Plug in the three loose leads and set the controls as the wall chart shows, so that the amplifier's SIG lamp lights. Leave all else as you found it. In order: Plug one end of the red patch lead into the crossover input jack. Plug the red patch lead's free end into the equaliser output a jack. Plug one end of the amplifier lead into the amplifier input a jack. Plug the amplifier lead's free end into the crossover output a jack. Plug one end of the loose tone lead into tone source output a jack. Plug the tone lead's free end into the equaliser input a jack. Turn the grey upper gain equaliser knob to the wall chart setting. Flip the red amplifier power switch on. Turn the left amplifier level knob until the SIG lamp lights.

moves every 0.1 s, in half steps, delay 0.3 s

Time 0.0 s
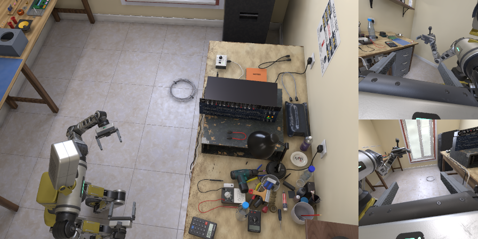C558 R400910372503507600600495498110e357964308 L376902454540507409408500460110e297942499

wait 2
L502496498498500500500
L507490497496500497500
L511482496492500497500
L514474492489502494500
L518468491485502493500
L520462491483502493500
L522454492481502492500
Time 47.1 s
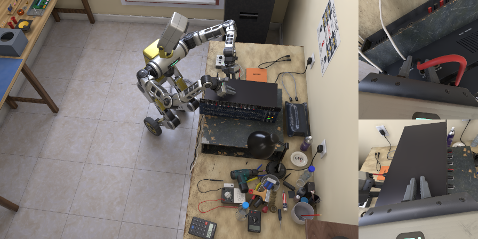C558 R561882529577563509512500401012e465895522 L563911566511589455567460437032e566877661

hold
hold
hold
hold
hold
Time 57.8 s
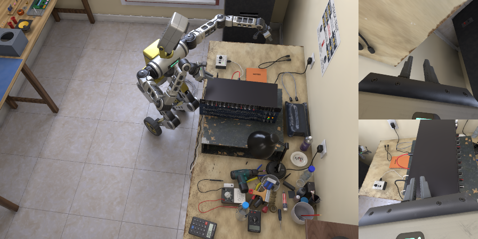C558 R529868546574567509512500401012e454889516 L653946700553584514474500597028e553902706

B517500489
L500500498 B532499479
R503504494 L503502494 B543499472
L501500496 B545499471
B538499475
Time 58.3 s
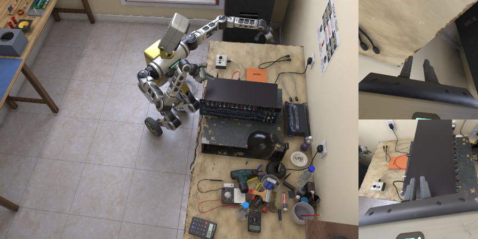C558 R531868539574567507509500400012e455889511 L660946689553584512477500597028e560902698

B523500485
L497498506
hold
hold
L501500496
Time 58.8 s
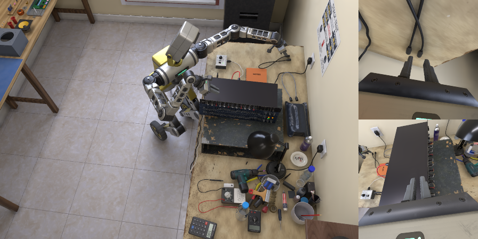C558 R536869521574567502502500400012e458889498 L675946661554584509484499599028e576902678

hold
hold
hold
L502504500
L506510501
L514518503
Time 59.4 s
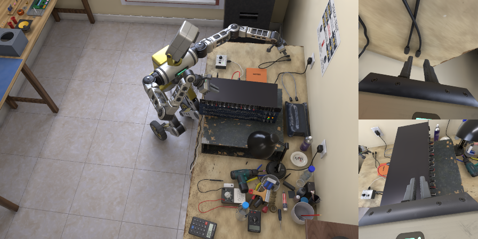C558 R536868522574567502502500400012e458889499 L674946662554584509484500599028e576902679

L518524501
L520530504
L520530504
L518528503
L516524501500502500500
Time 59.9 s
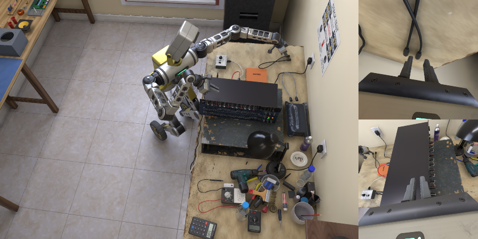C558 R536868522574567502502500400012e458889499 L678951662554584509484500599028e578902675

L514520501
L510516502
L508512501
hold
L502502500
